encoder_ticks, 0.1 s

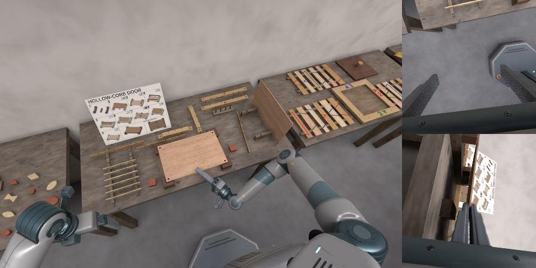R joints 57 18 -125 103 -55 -78 30, 558 66 880, 84 54 0, 0 0 100, 4. L joints -54 87 79 130 105 -110 40, 344 495 1166, 0 0 -100, 0 -100 0, 128. Torso joints 792. Base. Camera 187 181 1904, 49 -17 -85, -29 -96 2
2695,2256,626,3224,1423,1159,2386,4,1431,3033,2943,3530,3240,800,2498,128,792,0,0,2048

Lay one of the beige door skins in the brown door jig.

2673,2252,629,3188,1401,1169,2403,0,1431,3033,2942,3530,3240,801,2498,128,792,0,0,2048
